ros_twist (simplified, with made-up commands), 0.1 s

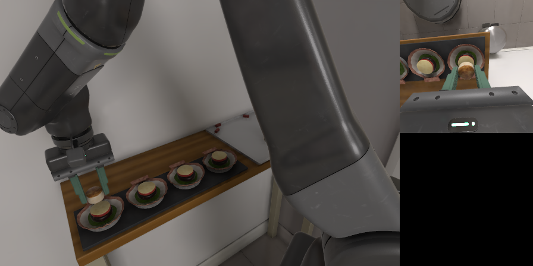R 539 99 86, 0 0 -100, 35 94 0, 35. Base. Camera 104 265 443, 54 -68 -49, -80 -60 -6

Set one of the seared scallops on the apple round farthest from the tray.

twist: {linear: {x: 0.003, y: -0.005, z: -0.067}, angular: {x: 0.00, y: 0.00, z: 0.00}}
gripper: {position: 0.035}
cmd_vel: {linear: {x: 0.000, y: 0.000}, angular: {z: 0.00}}
